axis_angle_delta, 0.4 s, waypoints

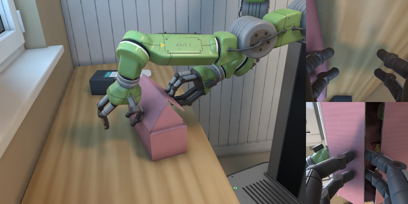R 544 2 938, 96 -3 -27, -27 1 -96, 9, tips 19 -10 144, 18 15 150, -18 16 149, -18 -12 145. L 726 2 898, 20 -34 -92, 98 5 19, 67, tips 18 39 146, 18 -44 147, -18 -39 146, -18 39 146. Base. Camera 871 718 1326, -31 -83 -46, -93 37 -6

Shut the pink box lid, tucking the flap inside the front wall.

right position: 0.3 0.0 -1.3; rotation: 0.04 1.00 -0.02 18.9; gripper: 4.0; thumb: 0.0 -1.6 0.2; index: 0.0 1.2 -0.4; middle: 0.0 1.0 -0.3; ring: 0.0 -2.2 0.2
left position: -0.2 0.0 -0.7; rotation: -0.18 -0.50 0.84 0.3; gripper: 7.4; thumb: 0.0 0.0 0.0; index: 0.0 -0.6 -0.1; middle: 0.0 -0.1 0.0; ring: 0.0 0.0 0.0
base: 0.0 0.0 0.0
